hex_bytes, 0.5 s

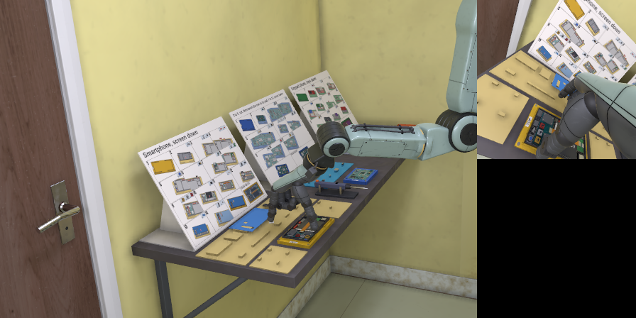R 90 596 1375, 0 100 0, -81 0 58, 81, tips 19 -13 147, 20 121 149, 8 52 89, -13 48 79. Base. Camera 649, -2 29 96, 100 9 0

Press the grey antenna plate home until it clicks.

8087848098008008007F88008D180D80272780D800800800800800800800800800
